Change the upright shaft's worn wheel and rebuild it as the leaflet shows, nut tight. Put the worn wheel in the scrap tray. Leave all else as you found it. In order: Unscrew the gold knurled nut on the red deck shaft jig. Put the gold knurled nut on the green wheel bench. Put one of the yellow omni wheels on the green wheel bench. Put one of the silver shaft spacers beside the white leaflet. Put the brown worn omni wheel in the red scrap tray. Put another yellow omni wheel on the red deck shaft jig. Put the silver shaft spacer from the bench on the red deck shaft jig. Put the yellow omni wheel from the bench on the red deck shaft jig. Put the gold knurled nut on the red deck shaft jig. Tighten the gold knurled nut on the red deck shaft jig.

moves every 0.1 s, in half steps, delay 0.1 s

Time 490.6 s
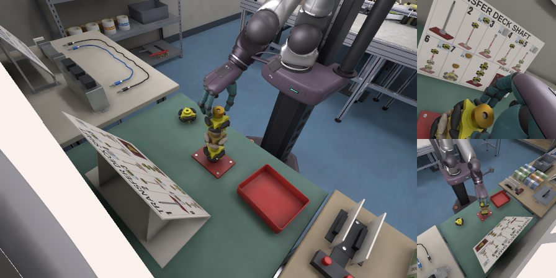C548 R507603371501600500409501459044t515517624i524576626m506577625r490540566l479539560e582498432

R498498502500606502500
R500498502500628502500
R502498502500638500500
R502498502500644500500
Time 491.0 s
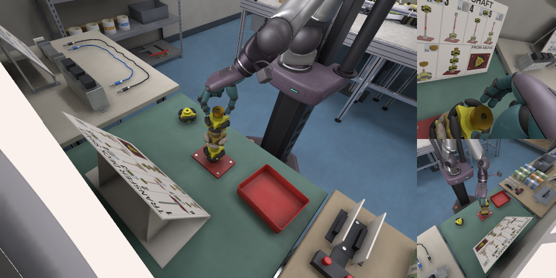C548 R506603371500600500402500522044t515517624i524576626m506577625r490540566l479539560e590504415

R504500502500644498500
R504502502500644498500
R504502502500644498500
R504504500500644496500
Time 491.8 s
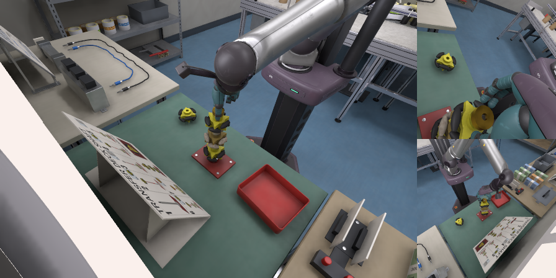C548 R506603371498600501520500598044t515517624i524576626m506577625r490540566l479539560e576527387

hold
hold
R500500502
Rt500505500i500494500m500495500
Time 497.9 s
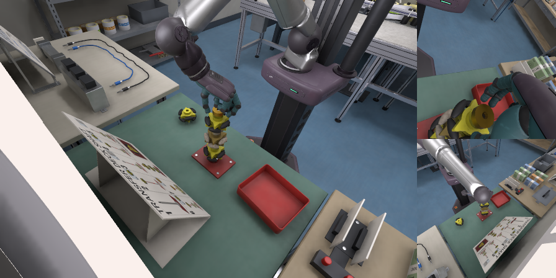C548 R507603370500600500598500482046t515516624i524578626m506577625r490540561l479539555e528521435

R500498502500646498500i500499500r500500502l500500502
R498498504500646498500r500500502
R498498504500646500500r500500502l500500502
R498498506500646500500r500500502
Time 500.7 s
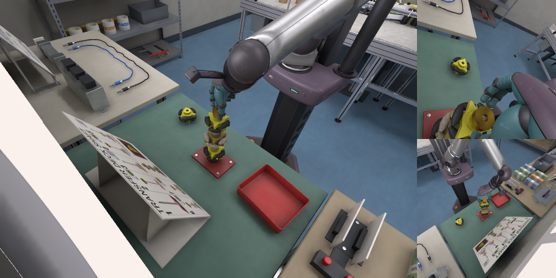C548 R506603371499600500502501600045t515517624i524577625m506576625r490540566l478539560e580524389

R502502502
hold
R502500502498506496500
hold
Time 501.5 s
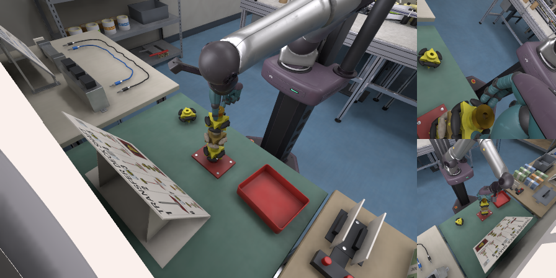C548 R507603370501600500528500596044t515517624i524576625m506576625r490540566l478539560e574528387

R500498506500498502500t500504500i500495500m500495500
R502498504500496500500t500503500i500495500m500495500
R502498504500496500500t500503500i500495500m500495500
R502500502500496500500t500503500i500495500m500495500
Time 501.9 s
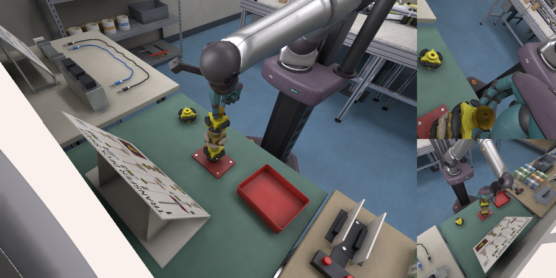C548 R507603371500600500526500597032t515522624i524568625m506568625r490540566l478539560e575527387

Rt500499500i500495500m500495500
R500498502500496500500i500499500m500499500
Rt500512498i499495499m500494498r500500499l501500499
R500500502500488500500t502526493i498489496m499489495r500500497l501500497
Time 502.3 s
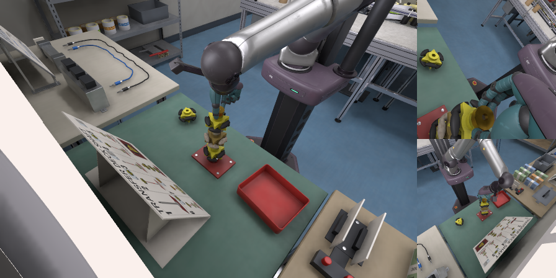C548 R507603371500600500525500597030t516521624i524566626m506567626r490540566l478539560e575527387

R500500502498452500500t503533489i498483494m499484493
R500498504498410500500t502531489r500500497l501500497
R500498504498378500500t502532489i498483495m500483493r500500497l501501497
R500498504500362502500
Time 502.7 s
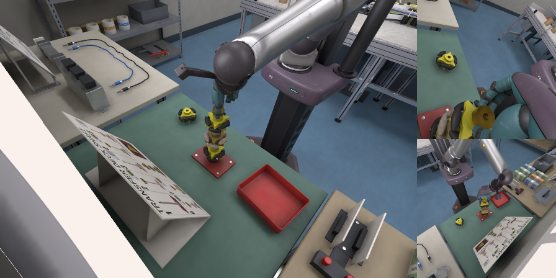C548 R506603371501600499486501599026t516524624i524565625m506566625r490540562l479539556e582522391

R500498504500358502500r500500497l500500498
R500498502500356502500t502533488l500500498
R502498504500356502500r500501497l500500498
R502498504500356502500
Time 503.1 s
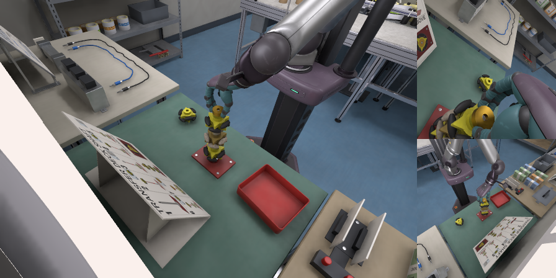C548 R506603371501600499419501559026t516524624i524564625m507565625r490540559l479540553e590509407

R502498504500356502500r500501498l500501498
R502500504500360502500
R502500504500380502500
R502500506500402502500r499501499l500501499
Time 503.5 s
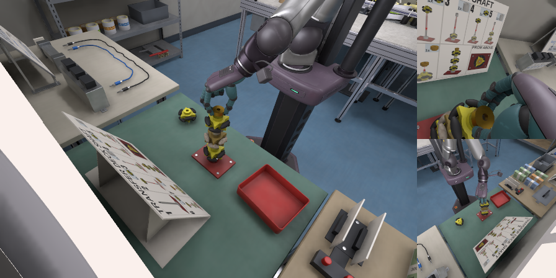C548 R506603370501600500401501485026t516524624i524564625m507565625r490541557l478541551e586500426

R502500506500422502500
R502500506498430500500
R502500506498434500500
R500500508498438500500e455496547
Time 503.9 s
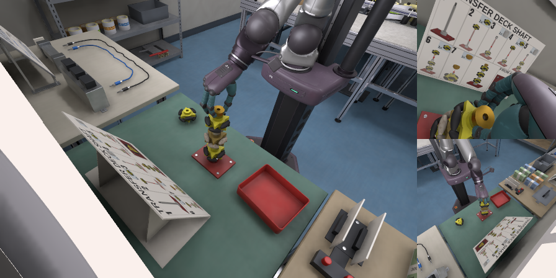C548 R506603370501600500414501449025t516524624i524564625m507565625r490542556l478542551e581498433

R500500508500440500500e457498541
R500500506500440500500e455500537
R500500506500438500500
R500500506498428500500
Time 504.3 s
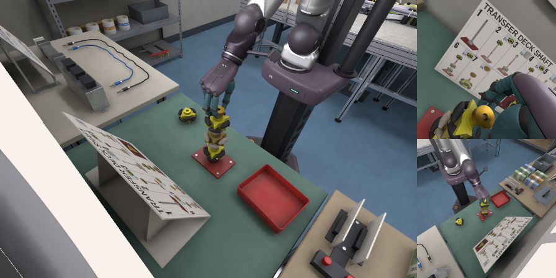C548 R506603370500600501436501423025t516524624i524564626m507566625r490542556l478542551e574497440

R500500506498416500500
R500498506498404500500
R500498506498388498500
R500498506498374498500
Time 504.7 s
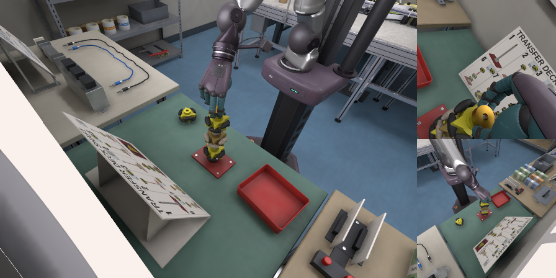C548 R507603370500600501486501401025t516525624i524565626m507566625r490542556l478542551e560500446

R498498506496364498500
R498498506496358498500
R498498506498356498500
R498498506500356498500
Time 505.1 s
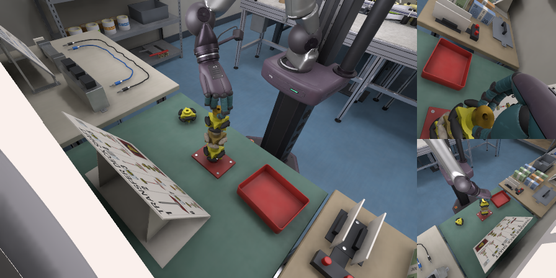C548 R507603370500600500551500414025t516525624i524565626m507566625r490542556l478542551e546506447

R498498504500356500500
R498500504500358500500
R498498504500358500500
R498498504502364498500
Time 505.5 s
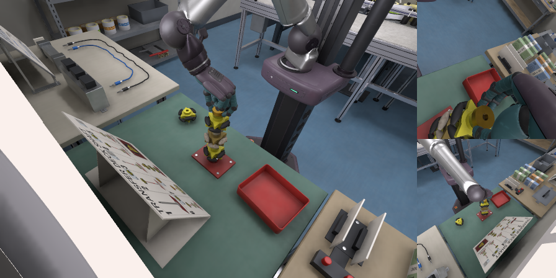C548 R507603371499600499597500477025t516525624i524564626m507566625r490542556l478542551e531518439

R498496502502402498500
R498494502502446498500
R500492502
R500492504500494500500
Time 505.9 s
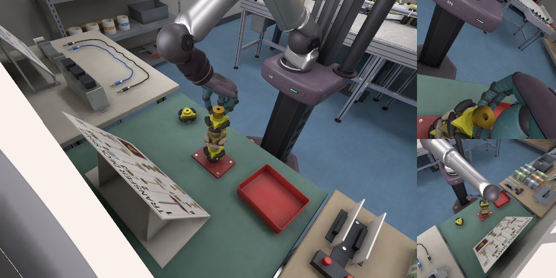C548 R507602371501600500596499530025t515525624i524564626m507566625r490542556l478542551e526525430

hold
R500494502
hold
hold
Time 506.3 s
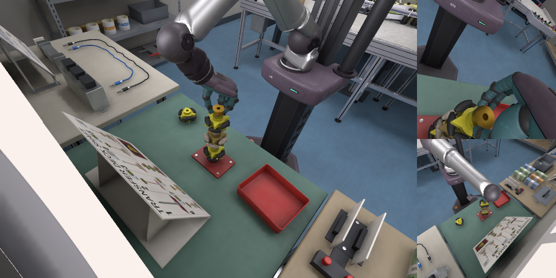C548 R507602371501600500595499530025t515525624i524564626m507566625r490542556l478542551e526525430

hold
R500476502t503531489i497485494m499484493r500501500
R500456506500502500500t503528491i497486495m499485494
R497444524500514502500t503526492i498487496m499486495
R497452546500526500500t503525492i498488496m499487495
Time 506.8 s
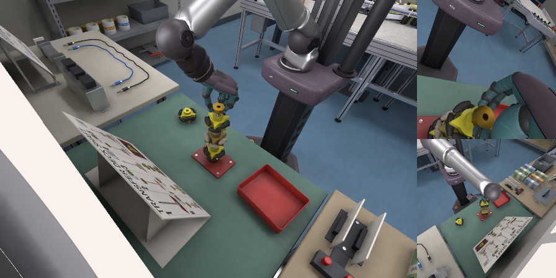C548 R507599371501600500595499530026t515524624i524564625m507566625r490542556l478542551e527524430

R494468566500538500500t502524493i498489496m499488495
R492484574500544500500t502523493
R490494578500548500500t502522493
R492498578500548500500t502522494i498489497m499489496
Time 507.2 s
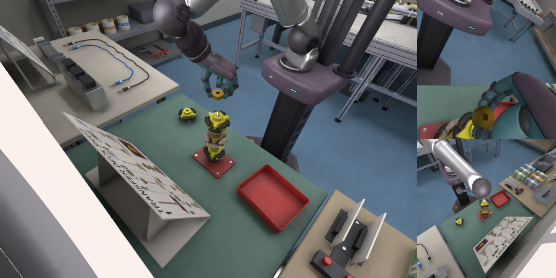C548 R505593381500600500600500510026t516524624i524565625m507566626r490543556l478542551e532516441

R492502576500548500500
R494508570500548500500
R496518564500548498500
R498528556500548498500t502521494
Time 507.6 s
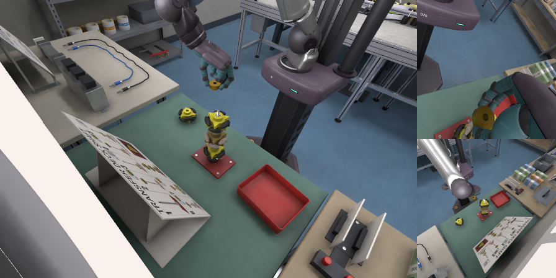C548 R504593391500600500599500486026t516524624i524565625m506566626r490543556l478542551e536512448

R503540548500548500500i499490497
R505552542500548500500
R507560534500548500500
R509566530500548500500
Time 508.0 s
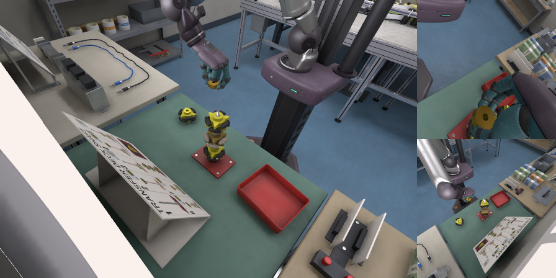C548 R504600399500600500591500459026t516524624i524565625m506566626r490543556l478542551e540509454

R509568528500548500500
R509568528500548500500
R505566526500548500500
R499564522500548500500
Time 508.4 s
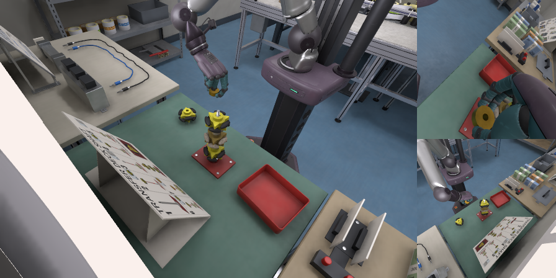C548 R505611404501600500577499436026t516524624i524565625m506566626r490543556l478542551e541509458

R490562514500548502500
R480558507500548502500
R468554499500548502500
R458548493500548500500
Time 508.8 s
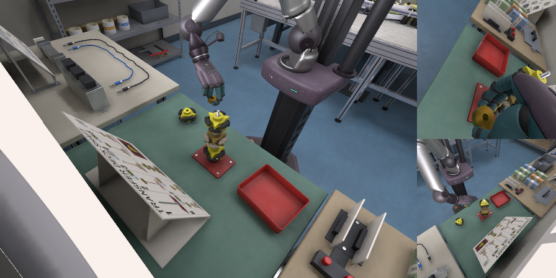C548 R503623407501600500554500416026t516524624i524565625m506566626r490543556l478542551e538511460

R450544488500548500500
R446542484500548500500
R445542482500548502500
R443542480500548502500
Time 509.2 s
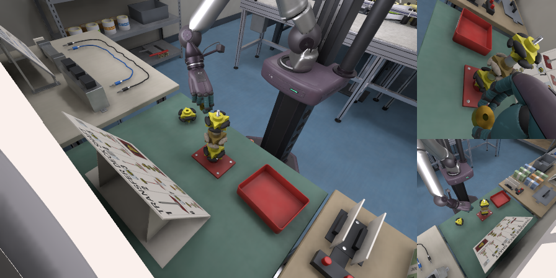C548 R495630404501600500529500404026t516524624i524565625m506566626r490543556l478542551e533515461

R443542480500548502500
R441540480500548502500
R443540482500548502500
R441540482500548502500
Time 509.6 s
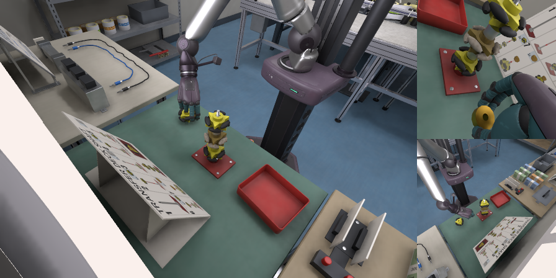C548 R486637402501600500505500400026t516524624i524565625m506566626r490543556l478542551e529518460

R443540480500548502500
R443542480500548500500
R443542480500548500500
R443542482500548502500
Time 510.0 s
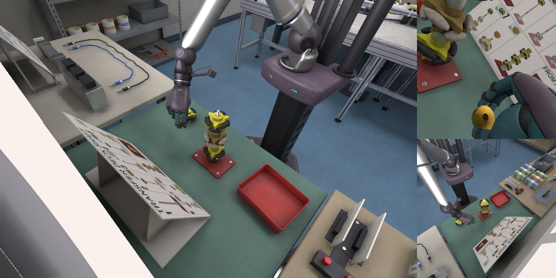C548 R476644398501600500478500402026t516524624i524565625m506566626r490543556l478542551e523523458

R450550484500542502500
R458558487500534502500
R476564491500522502500
R488558496
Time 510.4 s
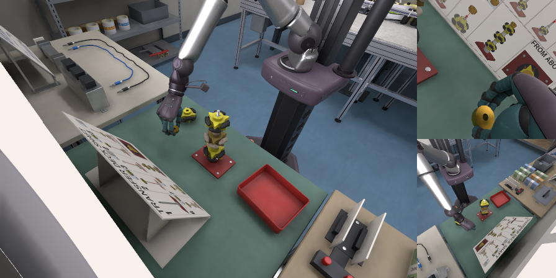C548 R467654395501600500453500412026t516524624i524565625m506566626r490543556l478542551e516533456

R498544500
R500528502
R500514500
R502506500
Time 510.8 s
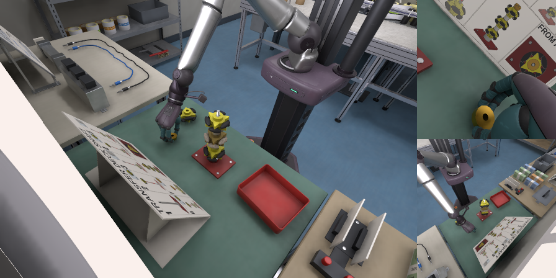C548 R466661395500600500450500413026t516524624i524565625m506566626r490543556l478542551e512539459

Rt500521494i498490497
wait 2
Rt500511498i499495499m500495499
Rt501500500i501500500m500499500
R502500500t500498500i500502500m500502500
Rt500496500i500504500m500504500
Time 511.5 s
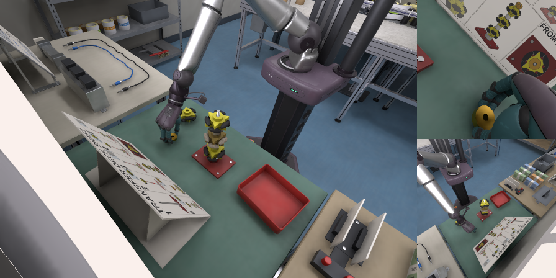C548 R465661395500600500450500413029t516522624i524566626m506567626r490543556l478542551e512539459

Rt500491500i500512500m500512500r500499502l500499501
Ri500511500r500497503l501498505
Rt500497500i500507500m500506499r500498506l500499504
Rr500499504l501498504
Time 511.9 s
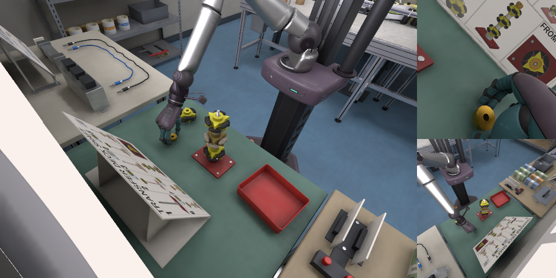C548 R466662395500600500450500413046t516515624i524576626m506576626r490541558l478540552e512539459

Rl501499504
Rr500500502l501499504
R502490500t499501500r500500502
R502474500r500500502
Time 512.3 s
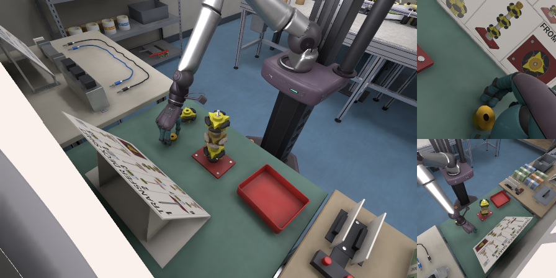C548 R466661395500600500450500413047t516516624i524577626m506577625r490540563l479539558e512539459

R502454502r500500502e525458475
R500436502r500500502
R500432502
R496438504
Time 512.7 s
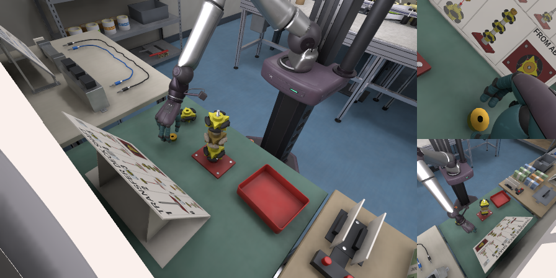C548 R465656395500600500450500413046t515516624i524577626m506577625r490540565l479539559e515534457

R496454504
hold
hold
hold
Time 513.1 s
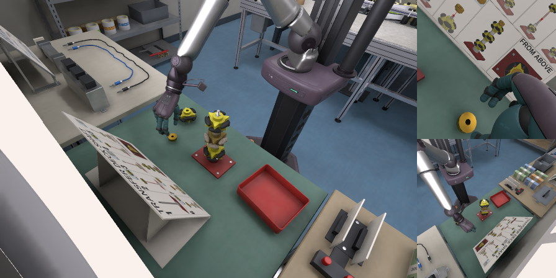C548 R465647395500600500450500413046t515516624i524577626m506577625r490540566l479539559e520527453

hold
R502498500
hold
R504498498
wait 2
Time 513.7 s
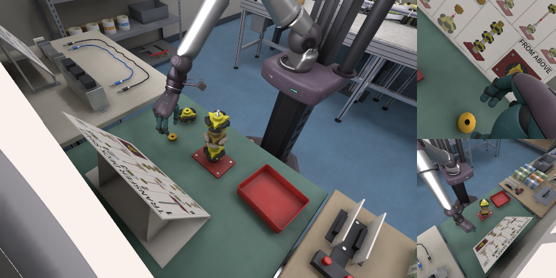C548 R465647395500600500450500413046t515516624i524577626m506577625r490540566l479539559e520527453

R502498500
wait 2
Rt500499500i499501500m500499500
Rt500493501i498508501m500490497
Rt500483501i495518501m499475480
Rt500476499i494521499m500469461
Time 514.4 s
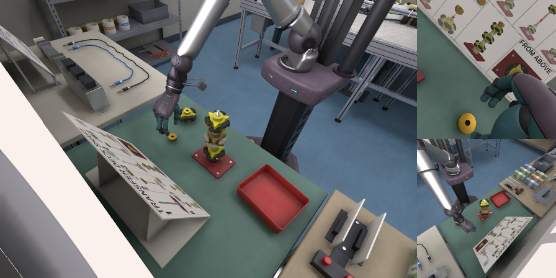C548 R465647395500600500450500413049t515512625i523583627m506571623r490540566l479539559e520527453

Rt501479498i494519497m501479457
Ri496511497m501492475
Rt500495499m501498491
Rm500500495
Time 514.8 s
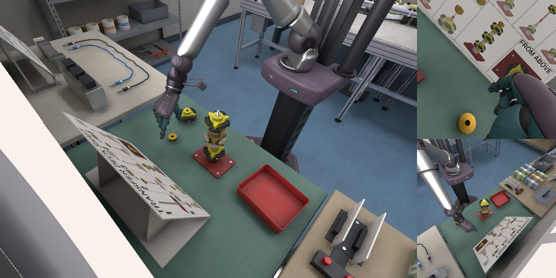C548 R465647395500600500450500413070t515489623i516605624m506544579r490540566l479539559e521527453

hold
R506492502498504498500t500504501i499494502
R514484502494510496500i499496501
R528470505488518494500i500497501
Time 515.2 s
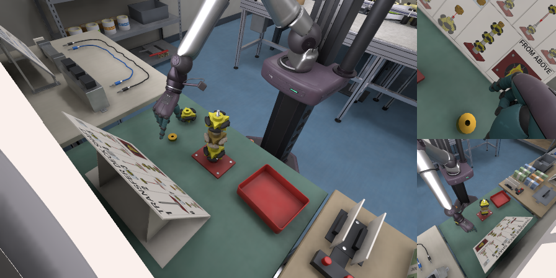C548 R465647395500600500450500413071t515488623i515605624m506544574r490540566l479539559e521526453

R540456509482526489500
R550446512478532487500
R556440512476536487500
R558440512476536485500
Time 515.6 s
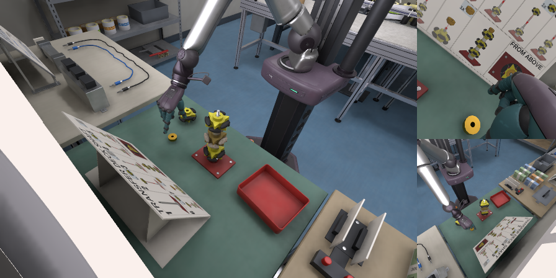C548 R470641396505600491439496421065t515492624i515600626m506544574r490540566l479539559e524522460

R560440512476536485500
R560442512474536485500
R560442512474538485500
R560440512474538485500
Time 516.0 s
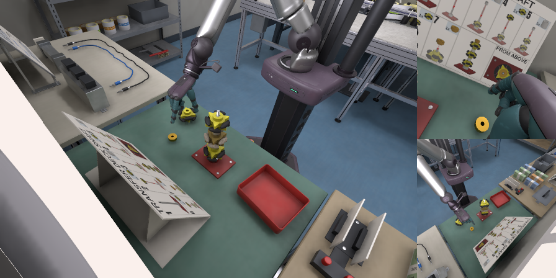C548 R481630397509596475422491438065t515492624i515600625m506544574r490540566l479539559e532522483

R560438512476538485500e538554633
R560438510476538485500
R560438510474538485500
R558442504474536485500
